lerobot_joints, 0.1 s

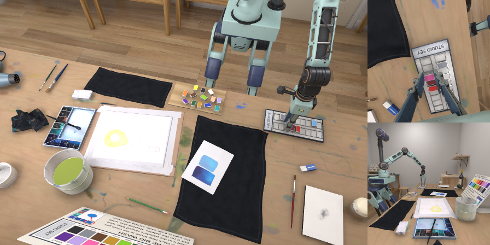R joints -44 49 -22 90 24 45 101, 511 263 47, 0 0 -100, -100 -1 0, 29. Torso joints 327. Base. Camera 1176 5 936, -52 -16 -84, -26 97 -2
{"j1.pos": -44.0, "j2.pos": 49.5, "j3.pos": -22.3, "j4.pos": 90.3, "j5.pos": 24.2, "j6.pos": 45.2, "j7.pos": 101.1, "grip.pos": 21, "t1.pos": 327.0, "forward.pos": 0.0, "left.pos": 0.0, "turn_left.pos": 0.0}

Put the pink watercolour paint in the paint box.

{"j1.pos": -43.8, "j2.pos": 50.1, "j3.pos": -22.0, "j4.pos": 90.3, "j5.pos": 24.4, "j6.pos": 44.4, "j7.pos": 100.9, "grip.pos": 14, "t1.pos": 327.0, "forward.pos": 0.0, "left.pos": 0.0, "turn_left.pos": 0.0}
